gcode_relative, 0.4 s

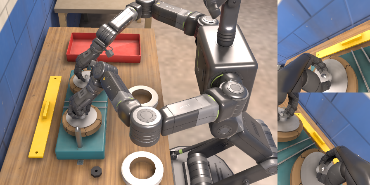R 572 -114 927, 0 0 -100, 94 35 0, 22, tips 17 28 124, 24 64 125, 5 66 126, -10 41 57, -22 41 52. L 572 112 926, 0 0 -100, -94 -35 0, 23, tips 15 -27 124, 24 -65 125, 6 -66 125, -9 -41 57, -21 -40 53. Base. Camera 396 986 1851, -4 -73 -68, -100 2 4

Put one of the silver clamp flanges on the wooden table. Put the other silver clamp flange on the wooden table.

T1 G91 G1 X0.4 Y-0.5 Z30.3 A0.0 B0.2 C0.0 S7.0
T1 M100 (ring) 0.1 1.5 -1.2
T2 G91 G1 X0.3 Y0.2 Z28.6 A0.0 B0.0 C0.0 S7.9
T2 M100 (thumb) 1.1 -2.2 -0.9
T2 M100 (index) -0.1 0.9 -0.5
T2 M100 (middle) 0.2 1.8 -0.8
T2 M100 (ring) -0.9 -0.7 -0.4
T2 M100 (little) -0.3 -0.9 -1.0
